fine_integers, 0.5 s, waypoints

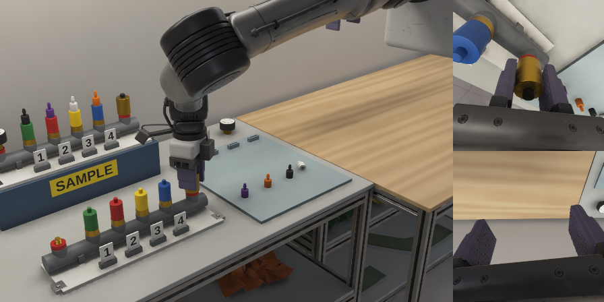R 380 -202 1057, 0 0 -100, 0 100 0, 94. L 349 418 845, 0 0 -100, 37 -93 0, 30. Base. Camera -408 1152 1428, 60 -67 -44, -75 -66 -1
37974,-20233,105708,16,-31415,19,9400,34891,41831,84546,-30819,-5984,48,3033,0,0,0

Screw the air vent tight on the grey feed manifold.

37993,-20227,105732,17,-31418,16,9400,34889,41832,84546,-30780,-6193,46,5934,2,-9,0
